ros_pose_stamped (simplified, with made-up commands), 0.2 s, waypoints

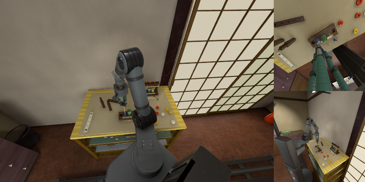R 470 -138 207, 0 0 -100, -40 -92 0, 32. Base. Camera 1 116 867, 54 -46 -70, -65 -76 0
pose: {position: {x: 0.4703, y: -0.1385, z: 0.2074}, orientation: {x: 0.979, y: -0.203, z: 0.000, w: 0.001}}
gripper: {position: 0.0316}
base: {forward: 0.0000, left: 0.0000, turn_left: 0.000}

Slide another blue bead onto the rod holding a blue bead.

pose: {position: {x: 0.4707, y: -0.1385, z: 0.1844}, orientation: {x: 0.979, y: -0.203, z: 0.001, w: 0.000}}
gripper: {position: 0.0000}
base: {forward: -0.0002, left: -0.0003, turn_left: 0.000}
